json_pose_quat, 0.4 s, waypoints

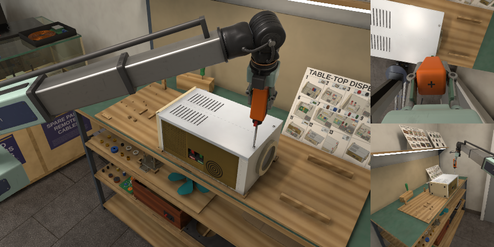R 652 -626 365, 26 7 -96, 22 -97 -1, 41. Base. Camera -33 -926 829, 61 52 -60, 63 -77 -2
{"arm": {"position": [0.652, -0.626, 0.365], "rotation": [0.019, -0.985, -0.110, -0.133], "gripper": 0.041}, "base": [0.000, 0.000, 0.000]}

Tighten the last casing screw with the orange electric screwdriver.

{"arm": {"position": [0.652, -0.627, 0.361], "rotation": [0.015, -0.985, -0.110, -0.131], "gripper": 0.032}}
